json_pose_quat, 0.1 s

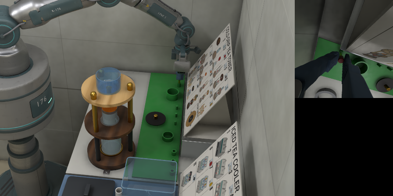R 594 437 73, 0 -1 -100, 35 -94 1, 15. Base. Camera 1070 -1076 1213, -30 72 -63, 92 40 2
{"arm": {"position": [0.594, 0.437, 0.073], "rotation": [0.006, 0.984, 0.176, -0.001], "gripper": 0.015}, "base": [0.000, 0.000, 0.000]}

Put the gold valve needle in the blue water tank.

{"arm": {"position": [0.593, 0.438, 0.073], "rotation": [0.002, 0.984, 0.176, -0.003], "gripper": 0.011}}
